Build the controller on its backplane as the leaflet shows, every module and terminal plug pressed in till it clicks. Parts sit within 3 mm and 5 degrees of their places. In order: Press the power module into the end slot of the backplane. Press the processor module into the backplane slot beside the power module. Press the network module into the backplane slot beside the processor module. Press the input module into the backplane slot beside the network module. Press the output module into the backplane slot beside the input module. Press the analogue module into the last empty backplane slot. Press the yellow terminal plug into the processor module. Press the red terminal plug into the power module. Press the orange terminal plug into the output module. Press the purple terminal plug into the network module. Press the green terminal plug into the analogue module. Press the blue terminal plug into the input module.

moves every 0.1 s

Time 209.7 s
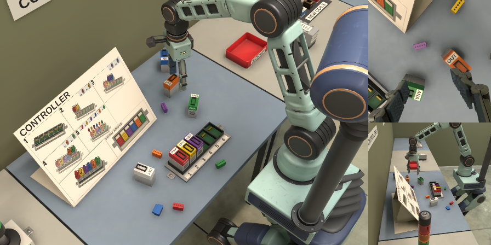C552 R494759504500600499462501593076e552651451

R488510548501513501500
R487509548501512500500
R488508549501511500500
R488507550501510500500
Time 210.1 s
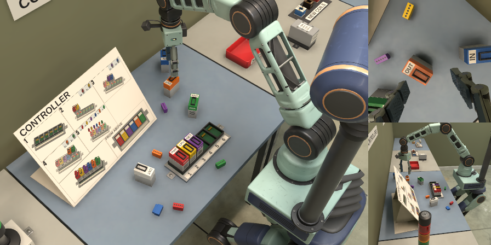C552 R488763525500600499480501598076e542663463

R488506550501510501500
R488505544501508501500
R490503535501506501500
R492502526
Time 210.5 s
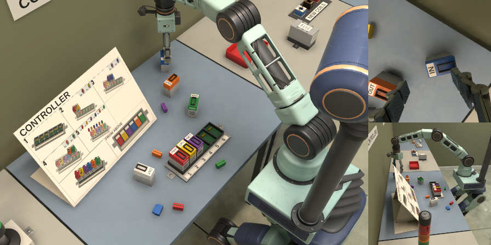C552 R483765544500600499493501600076e536679476

R495501517
R497500509501500500500
R499500503
hold
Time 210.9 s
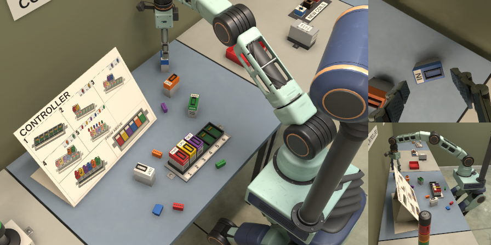C552 R482766549500600500493500600076e534684480

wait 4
R499500500
hold
R499500500
hold
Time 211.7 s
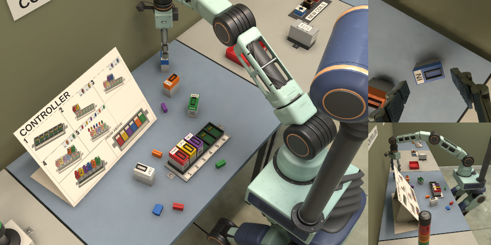C552 R481766548500600500493500600076e534684479

hold
R499508500
R498515500
R497521499
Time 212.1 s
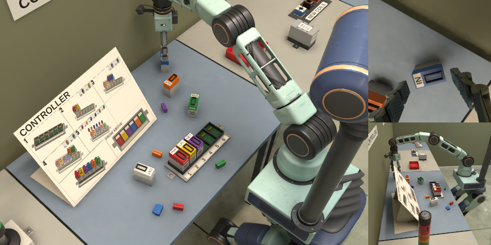C552 R481769548500600500493500600076e534685480

R498522499
R499520500
R501515500500500500460
R501509500500500500460
